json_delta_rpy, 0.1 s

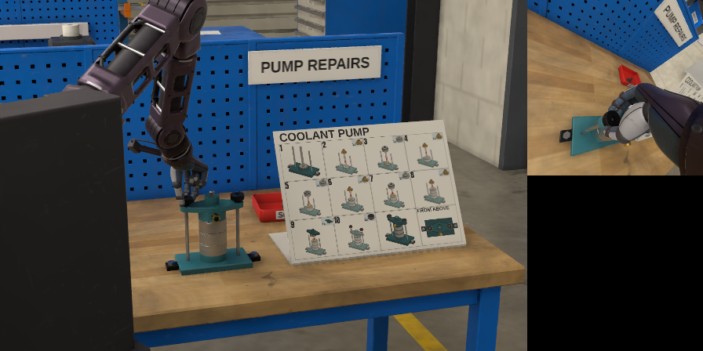R 249 -548 156, 0 0 -100, 38 -93 0, 22, tips 11 21 104, 20 56 105, 5 56 105, -8 34 48, -18 34 43. Base. Camera -1015 494 712, 67 -68 -30, -71 -70 0

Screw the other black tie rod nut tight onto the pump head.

{"arm": {"position": {"x": -0.1, "y": -0.3, "z": -0.1}, "rotation": {"roll": -0.2, "pitch": 0.1, "yaw": -11.6}, "grip": 0.09}}
